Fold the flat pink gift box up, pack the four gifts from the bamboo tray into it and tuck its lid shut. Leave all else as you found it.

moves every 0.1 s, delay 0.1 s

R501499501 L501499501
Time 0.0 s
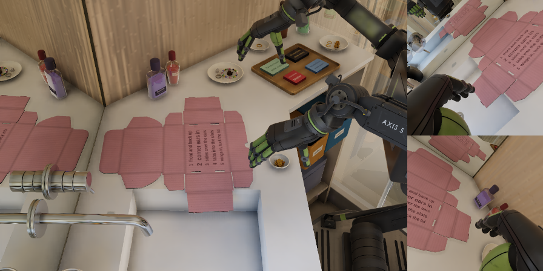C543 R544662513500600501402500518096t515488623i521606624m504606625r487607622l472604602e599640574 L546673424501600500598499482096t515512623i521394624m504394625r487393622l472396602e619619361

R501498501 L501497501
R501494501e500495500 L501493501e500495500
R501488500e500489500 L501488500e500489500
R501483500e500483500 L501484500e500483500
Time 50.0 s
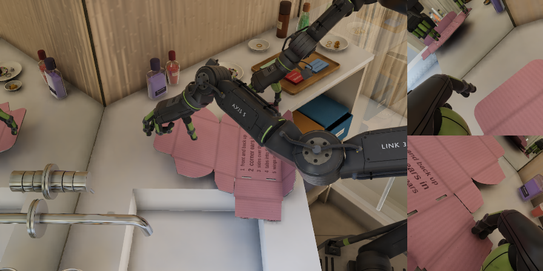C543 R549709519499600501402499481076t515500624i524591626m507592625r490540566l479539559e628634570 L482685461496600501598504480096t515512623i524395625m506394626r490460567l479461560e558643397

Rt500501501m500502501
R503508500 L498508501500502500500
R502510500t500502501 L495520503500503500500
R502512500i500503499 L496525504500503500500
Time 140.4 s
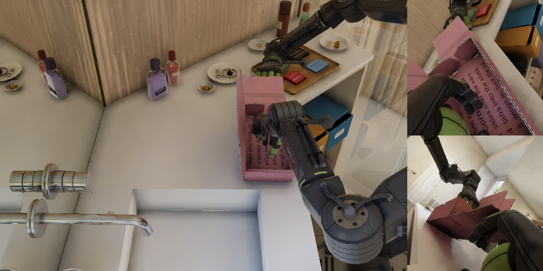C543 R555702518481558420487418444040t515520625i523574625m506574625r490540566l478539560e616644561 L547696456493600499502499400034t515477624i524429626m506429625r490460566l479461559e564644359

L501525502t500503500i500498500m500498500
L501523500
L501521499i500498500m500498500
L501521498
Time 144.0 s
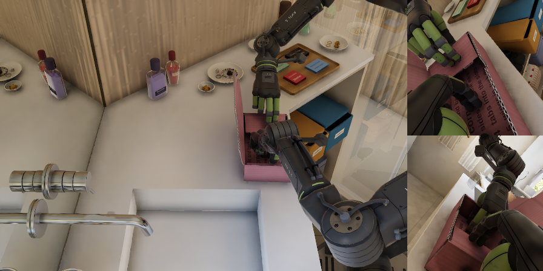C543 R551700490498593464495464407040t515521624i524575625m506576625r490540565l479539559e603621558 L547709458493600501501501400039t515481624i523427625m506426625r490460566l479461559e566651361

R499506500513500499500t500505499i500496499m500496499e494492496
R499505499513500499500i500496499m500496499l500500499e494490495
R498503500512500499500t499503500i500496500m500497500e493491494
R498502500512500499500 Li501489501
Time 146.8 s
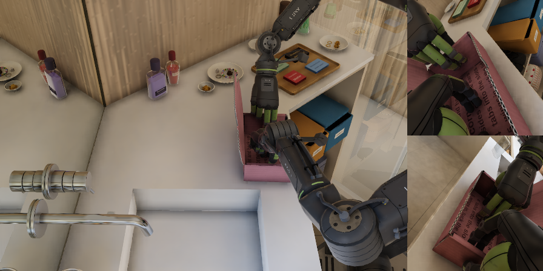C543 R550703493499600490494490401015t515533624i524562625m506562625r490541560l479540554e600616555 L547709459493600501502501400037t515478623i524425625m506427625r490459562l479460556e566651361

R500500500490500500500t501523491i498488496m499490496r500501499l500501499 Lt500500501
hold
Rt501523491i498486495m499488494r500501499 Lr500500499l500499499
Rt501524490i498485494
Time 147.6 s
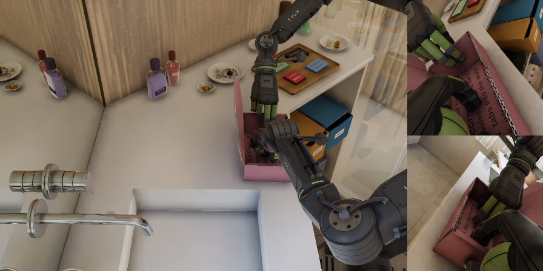C543 R550703493499597477495477403008t515536622i523559624m507560623r490542558l478541553e604623558 L547709459493600501502501400037t515478623i524426625m506427625r490460563l479460557e566651361

R500499499487500501500t502527488i498487495m499490495r500501499 Lt500499501
R500498498488500501500t502527488i498487495m499489496 Lt501498501i500501501m500501500r500500499l500500499
Rt503528487i498486494m499488495r500501499
Rt503528486i498485493m499487493l501501499 Lr500499498
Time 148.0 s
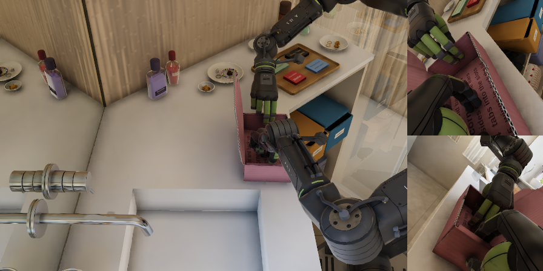C543 R551703494498593464495464407004t515539622i522557624m506558624r490543557l478541552e607629560 L547709459493600501502501400036t515478624i524426625m506427625r490459563l479460557e566651361

Rt503529486i498484493r500500499 Lt500499500l500500499
Lt500501500m500499500
R499499496502499500500t502524489i499488495m499490495 Lr500500501l501500500
R499501495508499499500t501517494i500491497m500494497 Ll501500501
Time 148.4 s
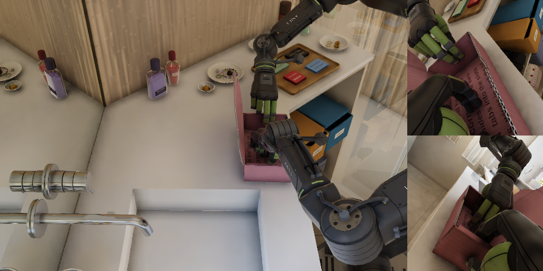C543 R551703494498594465495465406004t515539622i522557624m506558624r490543556l479542551e607628559 L547709459493600501502501400037t515478624i524426625m506427625r490459561l479460556e566651361

R499504495514500499500t500511497i500494498m500496498 Li500500501r500501502
R499506495517500499500t499507498i500496498m500497499 Ll500501501
R500509497515500499500t499505499m500498499 Ll500501501
R500511499t498504499i499497499 L500515494r500500501
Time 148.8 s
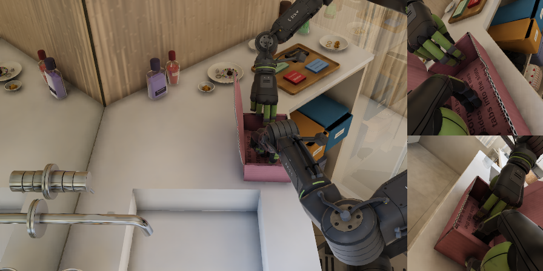C543 R550704494499599486494486401005t515538623i524558624m506559624r490543556l479542551e602619557 L547709459493600502502502400037t515478624i524426625m506427625r490460563l479461557e566651361

R500512501t499503499m500499499 Lt500502501l500500501
R500514502t502506498i499500500m499500500 Lm500499500
R501515503501500499500t502505498
R501515503m500501501
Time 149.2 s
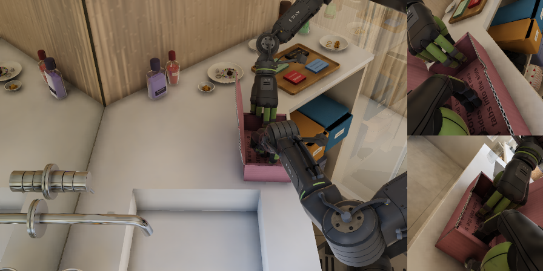C543 R550705494497599487495487401007t515537623i523558624m506559623r490543555l478542551e602620556 L547709458492600502502502400037t514477624i524425625m506426625r490460564l479461558e566651361

R501516503t501504499 Lr500500501
R501516503
R501517503 L500516495i500501500
hold
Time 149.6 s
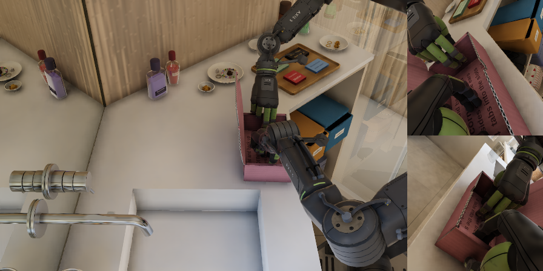C543 R550705494495599487495487401007t515537623i523558624m506559624r490543555l478542551e602620557 L547709458492600502502502400037t514477624i524425625m506426625r490460565l479461558e566651361

hold
R501512503502500495500t500502499
R502508503503500495500t500501500i501500500r500500501
R501504502503500496500t500498500i500502500m500502500
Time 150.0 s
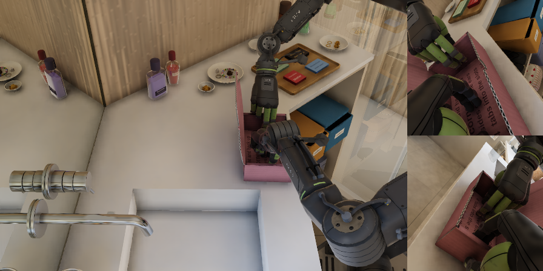C543 R550705494496599490495489401008t515537623i523559624m506560624r490543555l478542551e601619556 L547709458492600502502502400037t514477624i524425625m506426625r490460565l479461558e566651361

R502498502503500496500i500501500m500501500
R502487502504502497500t500496500i499502500m500503500
R502476501505504498500t500499500i500499500m500500499r500500499e505481503
R503468502504508497500t500493501i500506500m500506500r500499502l500499502e511480507 L501515494
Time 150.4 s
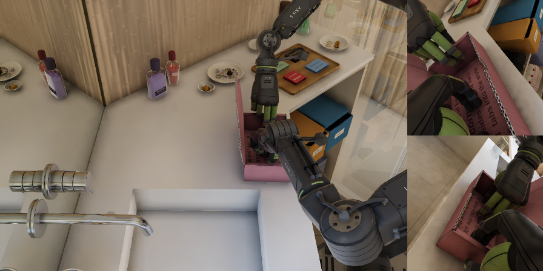C543 R551700495499600496492496400014t515534623i523563625m506564625r490543556l478542551e602613556 L547709459493600501502501400037t515478624i524425625m506426625r490460565l479461558e565651361

R504466504502511496500t500492501i500508500m500507500l500498503e513481508
R503473506500514494500t500489501i500511500m500510500r500498506l501497504e516486510 L501514494
R503482508497516492500i501506501m500505501r500499504l500499505e515496510
R502486510495517492500t500493501i501504501m500504501 L500515495
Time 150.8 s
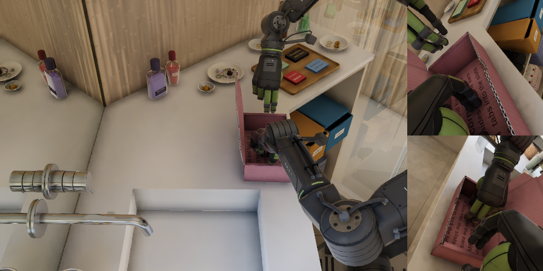C543 R553688498507600495472497404034t515524624i523573625m506573625r490541561l479539555e608607560 L547709459493600501502501400037t515477624i524425625m506426625r490460565l479461558e566651361

R501487511494517493500t500494500i500503500m500503500r500500502l500500503
R500489513493516493500t500495500i500503500m500503500r500500502e517504511
R500491515493516493500e517508511
R499493519492516493500t500498500r500500502l501500501e519506511 L501515494
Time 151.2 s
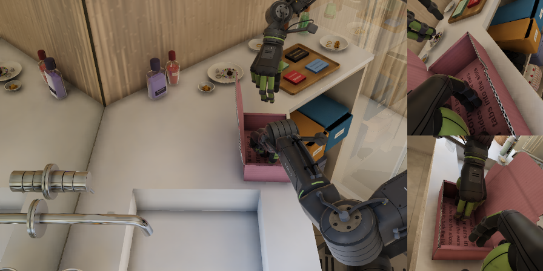C543 R553683503515597482448493415043t515518624i524576625m506576625r490541563l478539558e616608565 L547709459493600501502501400037t515478624i524426625m506426625r490460565l479461558e565651361

R497494521492515494500i500501500m500501500
R496497524491515494500r500500502l500500501
R495498525490515494500r500499501
R494499523491515494500r500499501
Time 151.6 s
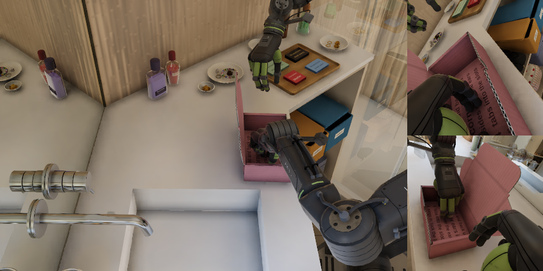C543 R552682513518592465429488431045t515517624i524577625m506577625r490541565l478539559e624612569 L547709459493600501502501400037t515478624i524426625m506426625r490460565l479461558e566651361

R492499520491516494500r500499501
R488500517491516494500
R485501513492515494500
R481502508492516494500
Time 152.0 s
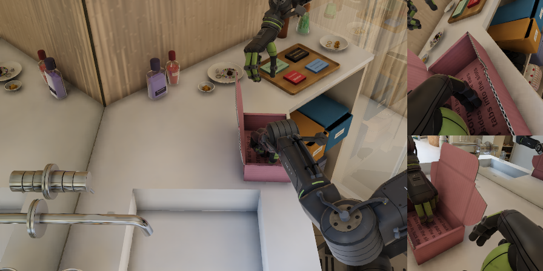C543 R547681521516584449413487452045t515517624i524577625m506577625r490540566l478539559e626615570 L547709459493600501502501400037t515478624i524426625m506426625r490460565l479461558e566651361

R478502504493516494500
R475502501493516493500
R472502498493516494500
R468503493494517494500
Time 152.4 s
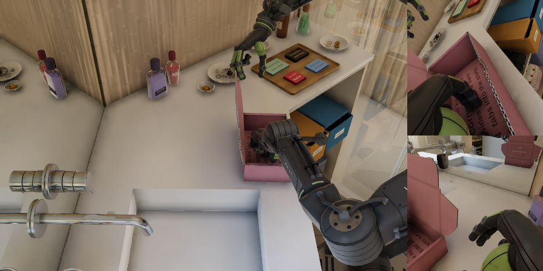C543 R536682521510577436403492476045t515517624i524577625m506577625r490540566l478539559e621617568 L547709459493600501502501400037t515478624i524426625m506426625r490460565l479461558e566651361

R465503488494517494500
R465502484495515495500
R468502483497513496500
R481501489499507498500
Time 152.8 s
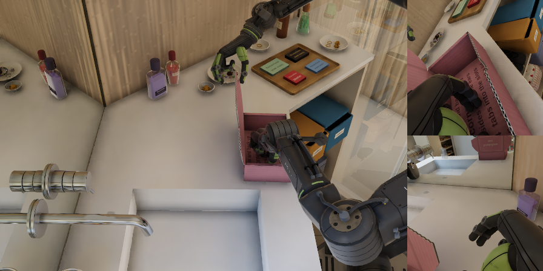C543 R521683515500571430400500499045t515517624i524577625m506577625r490540566l478539559e610617563 L547709459493600501502501400037t515478624i524425625m506426625r490460565l479461558e566651361

R494499496
hold
hold
R500499487500501500500
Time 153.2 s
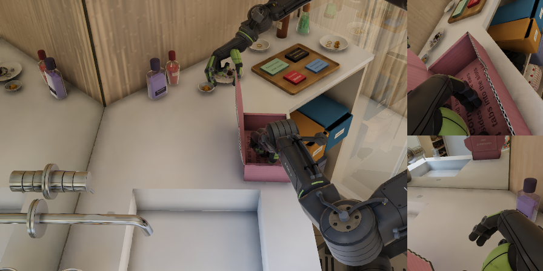C543 R519683514499571430400500501045t515517624i524577625m506577625r490540566l478539559e609617562 L547709459493600501502501400037t515478624i524426625m506426625r490460565l479461558e566651361

R500499474
R507498472
R516498478
R525498486
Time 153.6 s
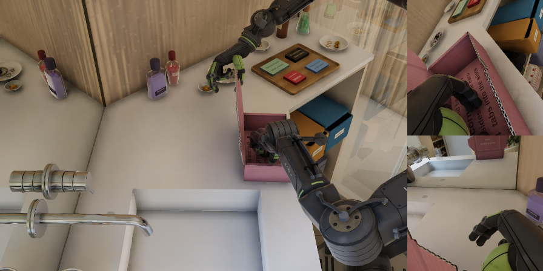C543 R522683504499571430400500502045t514517624i524577625m506577625r490540566l478539559e609614562 L547709459493600501502501400037t515478624i524425625m506426625r490460565l479461558e565651361

R530499488
R528500482499500500500
R521500475t503497501
R508499469
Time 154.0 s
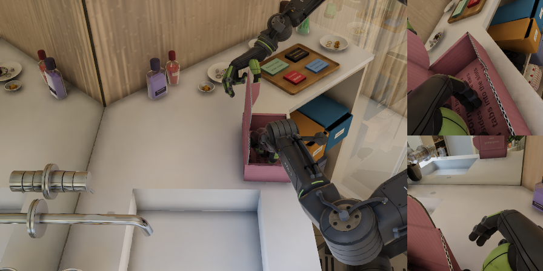C543 R533683498498570429400499502042t513520624i524577625m506577625r490540566l478539559e614611564 L547709459493600501502501400037t515478624i524426625m506426625r490460565l479461558e566651361

R495497467t504495501
R484496471t504496501
R477497479t504497500
R476499486
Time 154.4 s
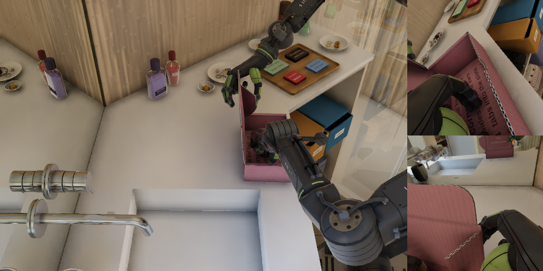C543 R528682486499571429400500502048t515514625i524577625m506577625r490540566l478539559e604609558 L547709459493600501502501400037t515478624i524425625m506426625r490460565l479461558e566651361

R481500492t503501500
R499499499
R517498505t502504500
R524499514t501504500
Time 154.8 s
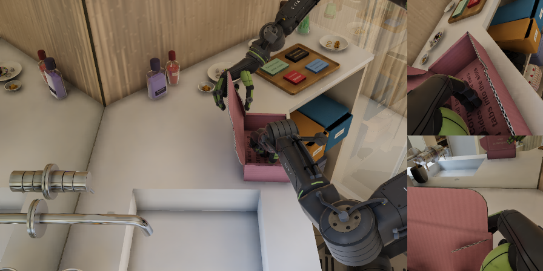C543 R527682486499570429400500502048t517514625i524577625m506577625r490540566l478539559e604609558 L547709459493600501502501400037t515478624i524425625m506426625r490460565l479461558e565651361

R523500521t500504500
R515501526
R507501526t499501500e516501510
R502500516t498500500e509497505
